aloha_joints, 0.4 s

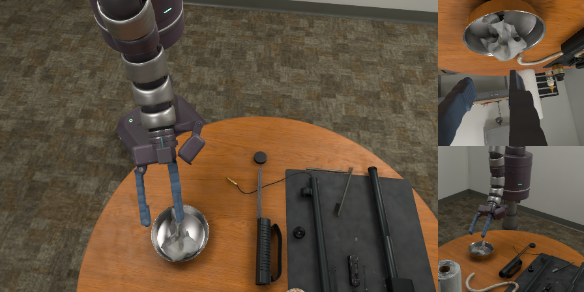R joints 14 28 13 26 -11 -21 -5, 651 -303 124, 74 -37 -56, 44 90 0, 60. Torso joints 378. Camera 908 -385 873, -40 33 -86, 62 79 1
[0.252, 0.482, 0.231, 0.449, -0.200, -0.359, -0.090, 0.52, 0.378]

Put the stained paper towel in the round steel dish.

[0.314, 0.427, 0.257, 0.509, -0.233, -0.379, -0.222, 0.78, 0.377]
